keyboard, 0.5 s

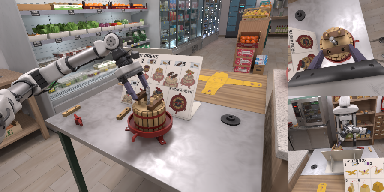R -32 275 611, 42 86 -29, -56 0 -83, 79. Camera 449, -3 43 90, 100 7 0

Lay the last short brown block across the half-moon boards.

> f27 x13
